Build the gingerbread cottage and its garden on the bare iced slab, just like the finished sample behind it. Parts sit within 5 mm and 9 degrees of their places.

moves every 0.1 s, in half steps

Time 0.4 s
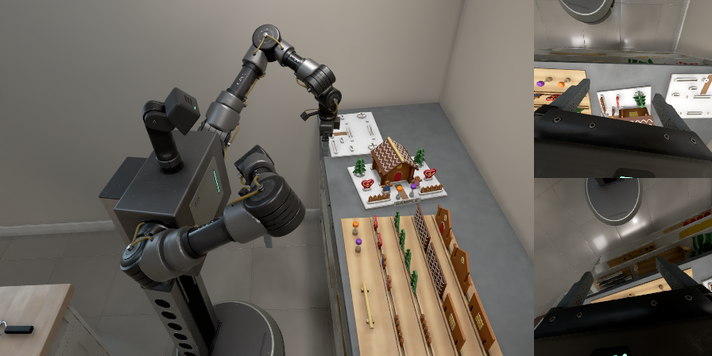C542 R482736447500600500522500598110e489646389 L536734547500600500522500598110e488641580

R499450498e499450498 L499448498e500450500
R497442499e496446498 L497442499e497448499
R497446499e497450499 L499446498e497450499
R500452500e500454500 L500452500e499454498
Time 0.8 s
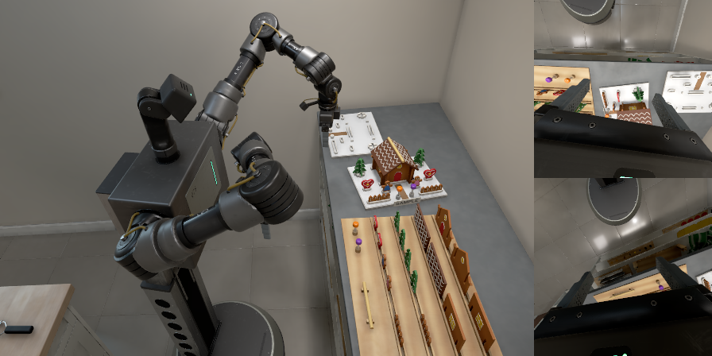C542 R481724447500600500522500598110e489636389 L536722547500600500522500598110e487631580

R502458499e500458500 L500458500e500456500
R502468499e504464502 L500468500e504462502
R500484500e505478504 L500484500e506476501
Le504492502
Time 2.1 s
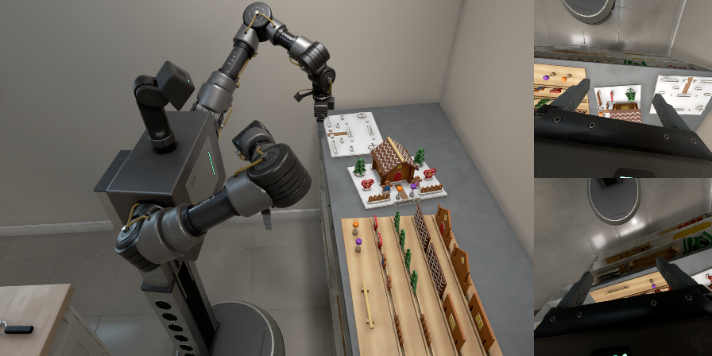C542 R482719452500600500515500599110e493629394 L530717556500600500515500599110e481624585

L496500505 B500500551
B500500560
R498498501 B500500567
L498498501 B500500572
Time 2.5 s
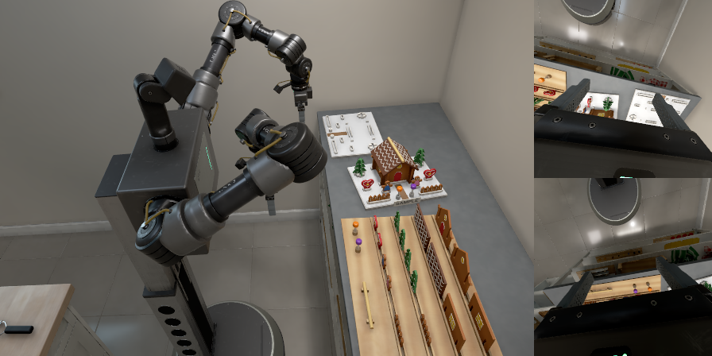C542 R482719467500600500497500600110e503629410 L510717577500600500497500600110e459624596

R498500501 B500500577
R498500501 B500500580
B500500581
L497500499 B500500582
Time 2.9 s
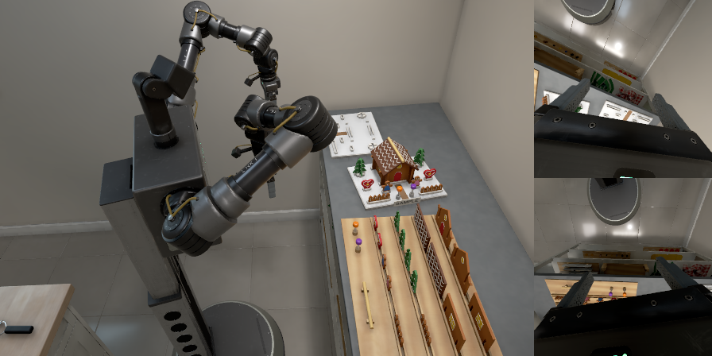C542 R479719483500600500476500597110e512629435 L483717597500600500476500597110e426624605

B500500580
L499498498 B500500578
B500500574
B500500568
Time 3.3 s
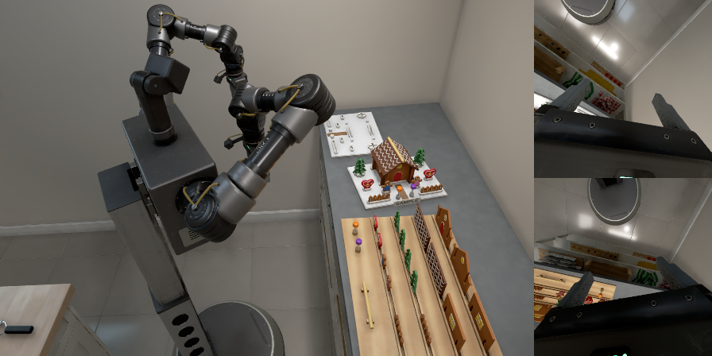C542 R471719502500600500453500588110e515629460 L446717613500600500453500588110e392624607

B500500562
B500500552
L503500498 B500500543
R502500496 L505498497 B500500534
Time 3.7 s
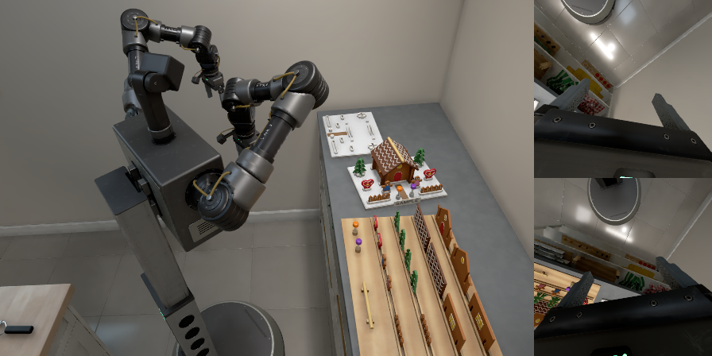C542 R464719511500600500440500580110e513629478 L423717617500600500440500580110e368624603

L505498497 B500500524
R503500498 B500500513
R503500498 L503500498
hold
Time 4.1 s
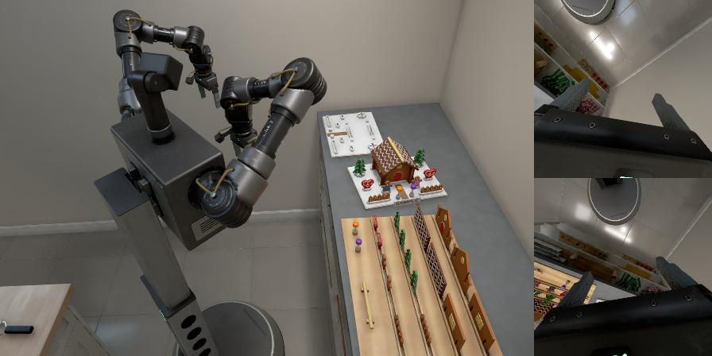C542 R462719513500600500437500578110e512629483 L418717618500600500437500578110e362624601

hold
hold
hold
hold
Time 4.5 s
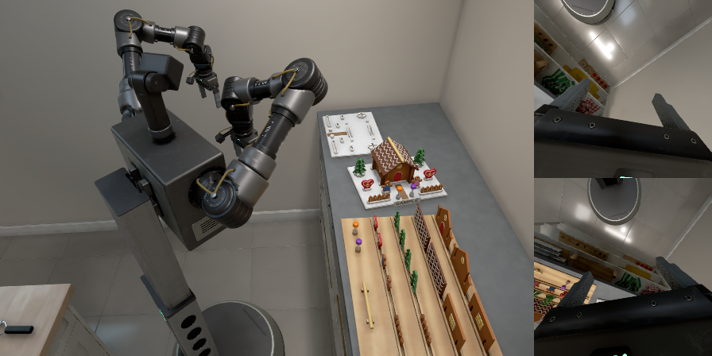C542 R463719513500600500438500578110e513629483 L418717618500600500438500578110e363624601

R513504491500508500460
R532508484500516500460
R557514470500528500460
R578518459500538500500
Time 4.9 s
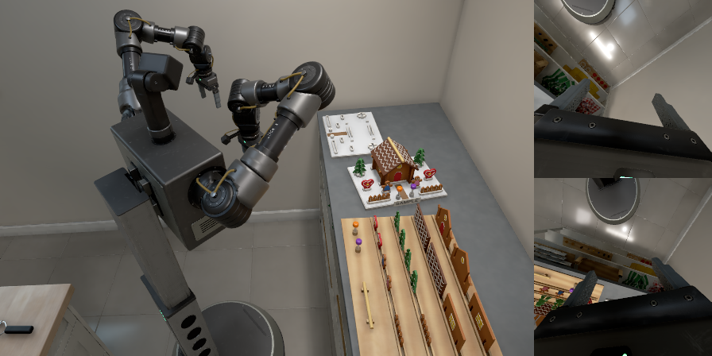C542 R470721509500600500449500586089e518630479 L418717618500600500438500578110e363624601

R594522451500546500460
R600524449500550500460
R601524446500552500460e563506409
R601524446500552500465e551496405
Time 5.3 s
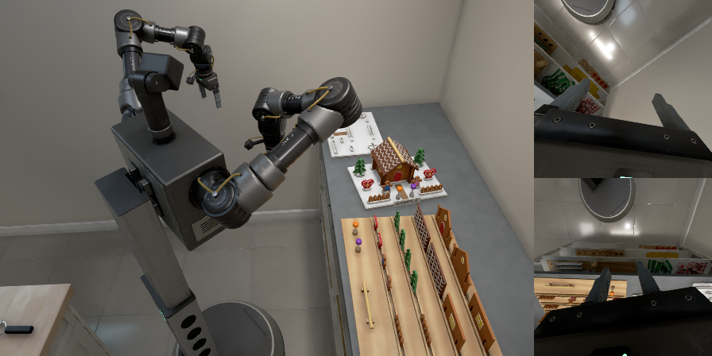C542 R490726499500600500481500598038e532634464 L419717618500600500438500578110e363624601

R599524447499550498500
R599524447499550498500
R602524448500552500500
R604524447500552500500
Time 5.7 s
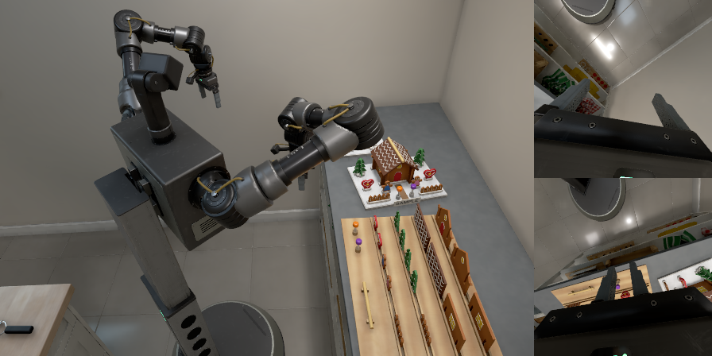C542 R510731489499600500517500599024e542638444 L418717618500600500438500578110e363624601

R604526447500550500500e530528407
R601524446499550498500
R600524449501552497500
R598524449501552497500
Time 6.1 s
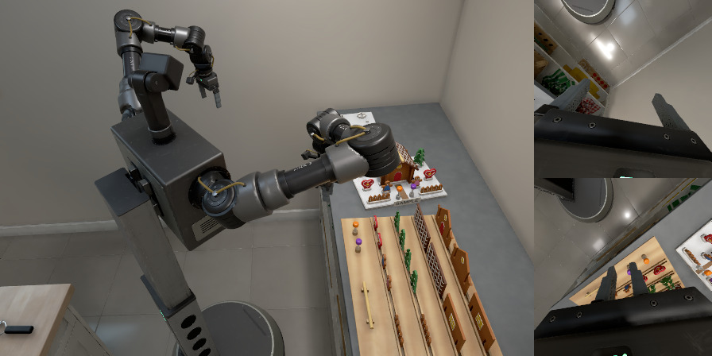C542 R530736478500600500550500587024e548644426 L418717618500600500438500578110e363624601

R599524447500552500500
R602524448500550500500
R602526448499550498500
R602524448499552498500e501524454
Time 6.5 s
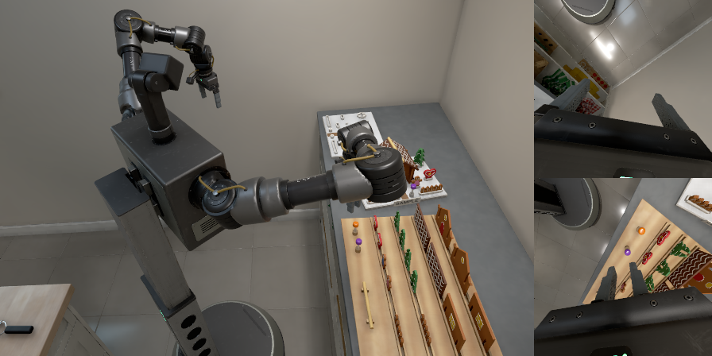C542 R551741468499600500577501564024e549651412 L419717618500600500438500578110e363624601

R602524448499552498500e500520460
R600524449501552497500e500520467
R600524449501550497500e501522476
R602524448499552498500e502522484
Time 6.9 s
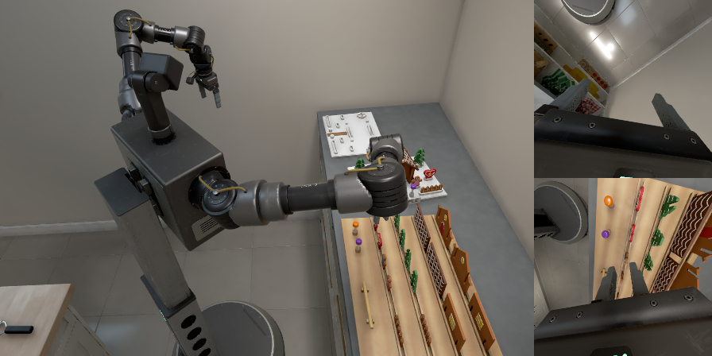C542 R571746457500600500594500533024e549655405 L418717618500600500438500578110e363624601

R603524450500552500500e503520498
R598530453500550500500e505526504
R582540461501542497500e509540513
R560556471499532498500
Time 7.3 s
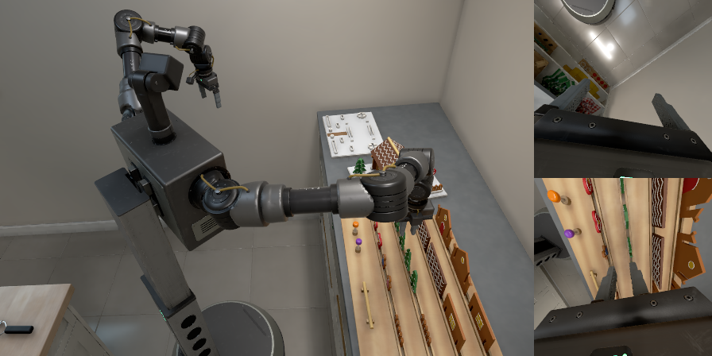C542 R588751449499600500600501504024e551661406 L419717618500600500438500578110e363624601

R533568485
R516574495501506497500
R504564502501500497500
R499548503
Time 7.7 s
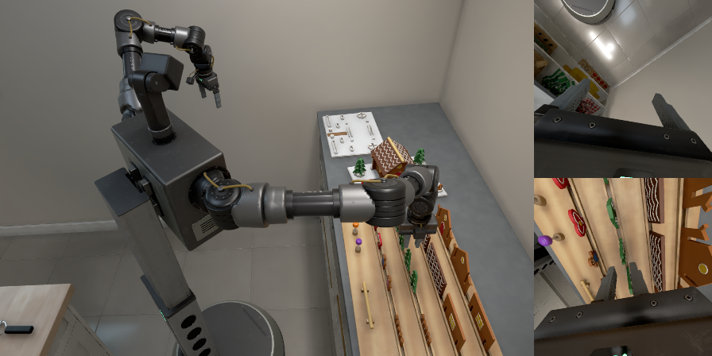C542 R592766447500600500600500496024e552670408 L419717618500600500438500578110e363624601

R499526503
hold
hold
hold
hold
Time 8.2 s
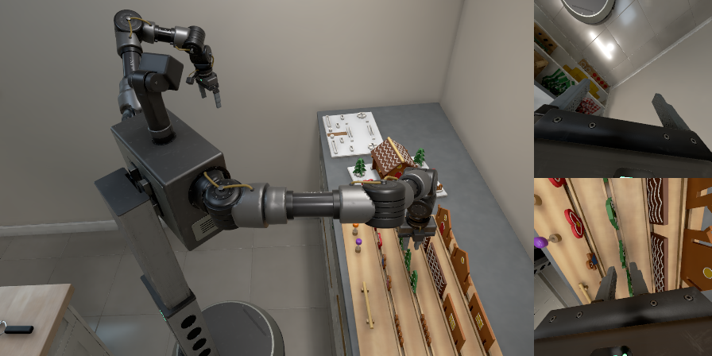C542 R592768447500600500600500496024e552672409 L418717618500600500438500578110e363624601

R499518503
R499538503
R500558500
R503566501
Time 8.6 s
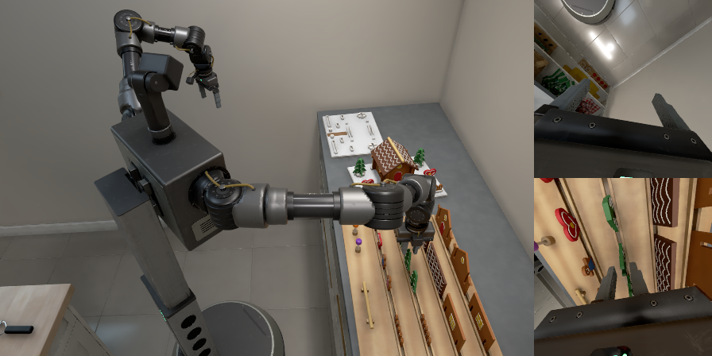C542 R592776447500600500600500496024e552676411 L418717618500600500438500578110e363624601

R500560500
R500546500
R500524500
hold
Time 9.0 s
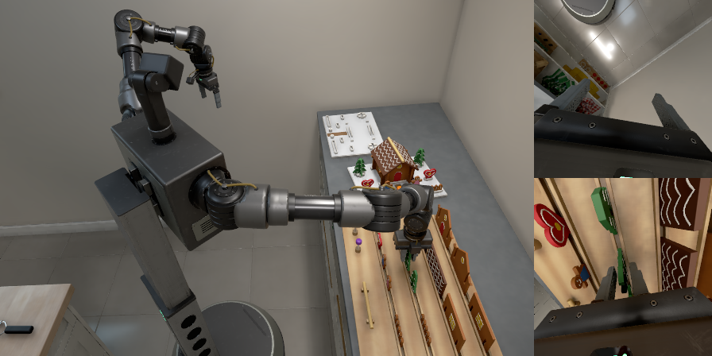C542 R592785447500600500600500496024e552682414 L419717618500600500438500578110e363624601

hold
R500498500500500500493
hold
hold
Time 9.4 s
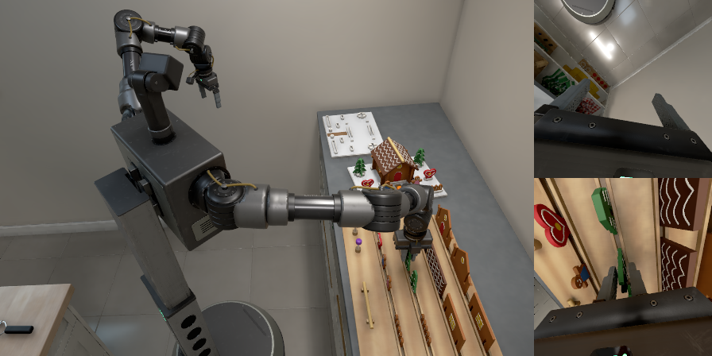C542 R592784447500600500600500496021e552682414 L418717618500600500438500578110e363624601

R500500500500500500493
R498500501500500500493
R498500501500500500495
R499500498500500500497
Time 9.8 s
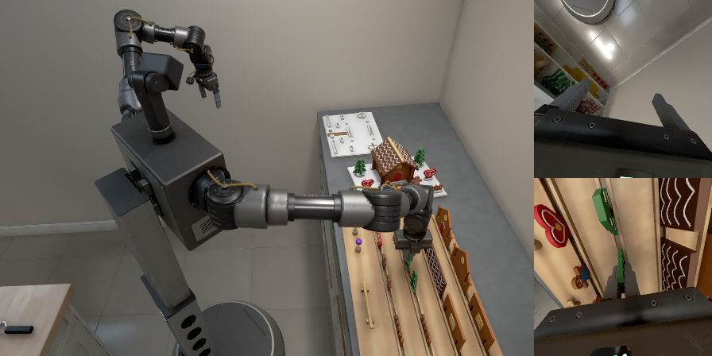C542 R592784447500600500600500496007e552682414 L418717618500600500438500578110e363624601

R499500498500500500497
hold
R500500500
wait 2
R500484500
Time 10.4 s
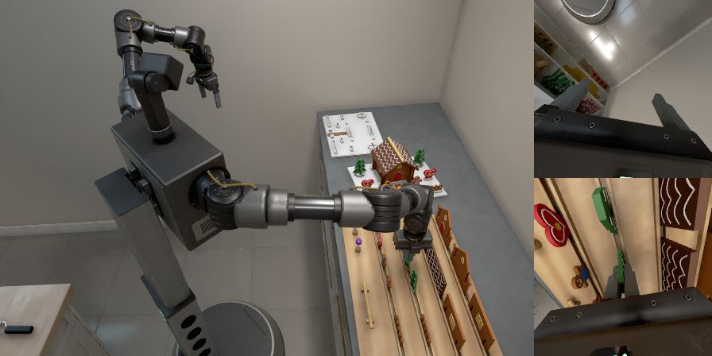C542 R592784447500600500600500496007e552682414 L418717618500600500438500578110e363624601

R500466500
R501438497
R499418491
R499402477
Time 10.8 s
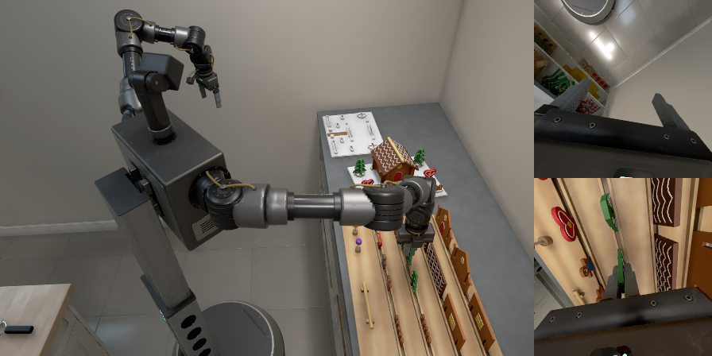C542 R592774447500600500600500496007e552675410 L419717618500600500438500578110e363624601

R497402462500502500500
R496412438500518500500
R497424421500534500500
R497444404499548503500e477474424
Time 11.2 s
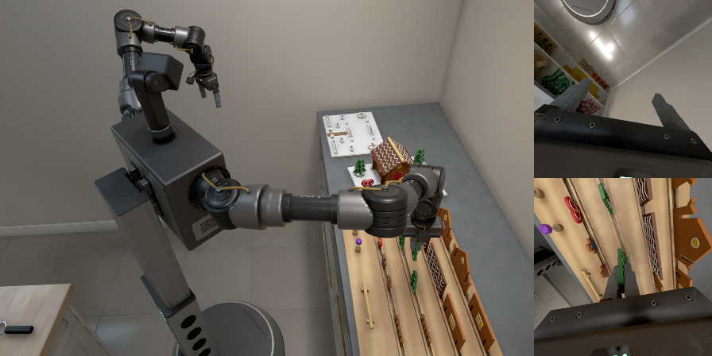C542 R592756436501600500599499485007e549666397 L418717618500600500438500578110e363624601

R497460397499558503500e473484422
R496474391498564501500e470496421
R496480391500564500500e469506423
R496482391500564500500e467508426
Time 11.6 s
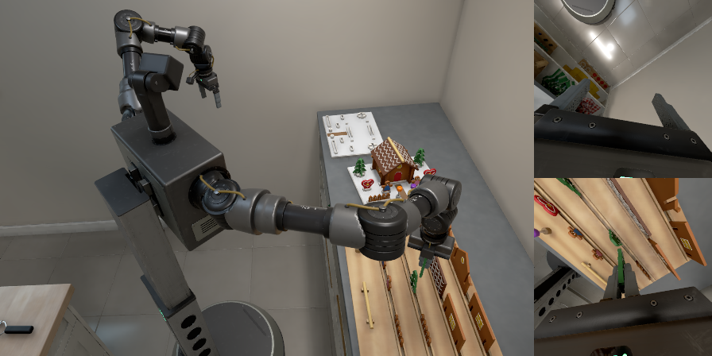C542 R591749415500600500584500447007e544664381 L419717618500600500438500578110e363624601

R495482389500562500500e466508434
R495484389498560501500e467508442
R496482391498558501500e470508450
R496484398498548501500e470498457
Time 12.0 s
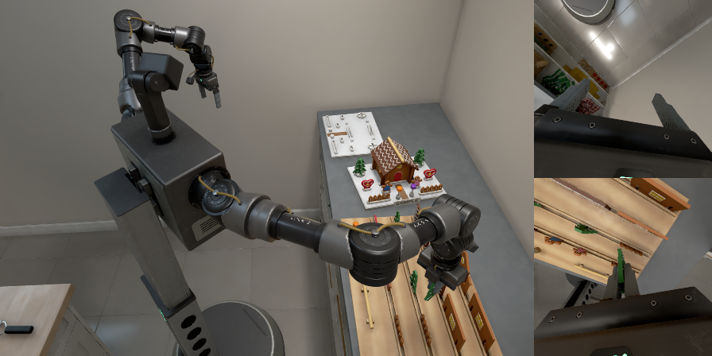C542 R590746393500600500555501416007e537666368 L418717617500600500438500578110e363624601

R497486407499538498500e475492466
R496490428499526498500e482492476
R499492451498516501500e489494486
R500496474498508501500e494496494
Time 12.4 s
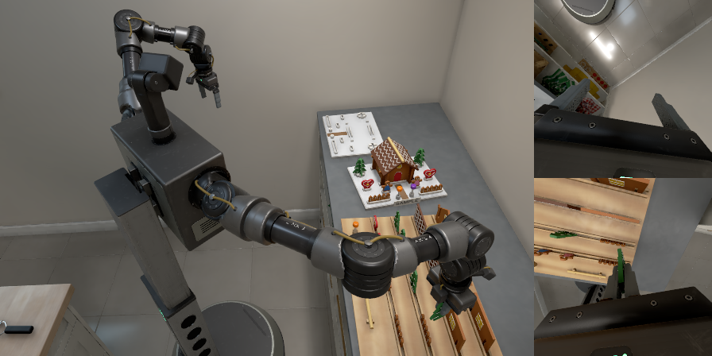C542 R590744377500600500537500407007e533665363 L418716617500600500438500578110e363624601

hold
hold
hold
hold
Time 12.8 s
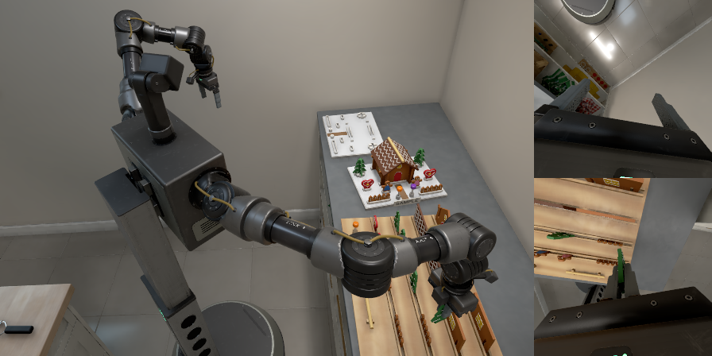C542 R590744376500600500536500407007e533664363 L419717618500600500438500578110e363624601

B500500505
B500500518
R499500503 L498500501 B500500535
R500498507 B500500551
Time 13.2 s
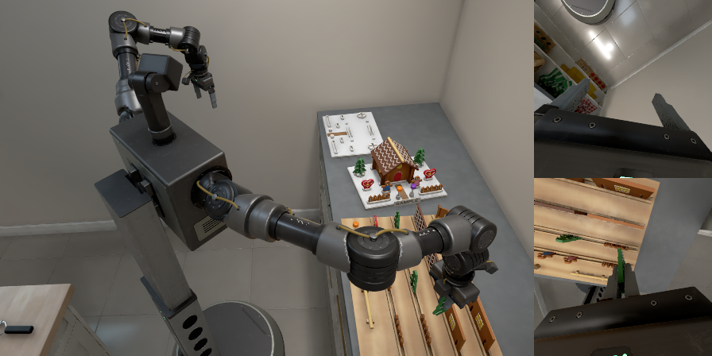C542 R594744385500600500540500408007e537664369 L411716618500600500434500575110e356624599

L493502504 B500500562
R499496506 B500500565
B500500561
B500500552
